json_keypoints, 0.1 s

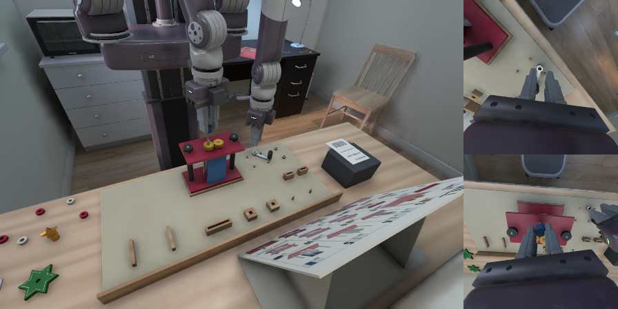R 362 -10 182, 0 0 -100, -24 97 0, 21. L 344 163 74, 0 0 -100, -60 80 0, 20. Base. Camera 815 -184 497, -67 37 -65, 44 90 5
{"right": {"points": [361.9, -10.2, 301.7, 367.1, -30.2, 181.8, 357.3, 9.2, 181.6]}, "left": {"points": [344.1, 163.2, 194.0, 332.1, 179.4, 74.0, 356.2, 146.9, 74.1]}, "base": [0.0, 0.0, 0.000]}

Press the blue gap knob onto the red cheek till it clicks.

{"right": {"points": [362.5, -9.4, 301.6, 365.0, -19.6, 181.6, 360.1, -0.2, 181.6]}, "left": {"points": [344.0, 163.9, 193.9, 331.7, 179.9, 73.9, 356.1, 147.6, 73.9]}}
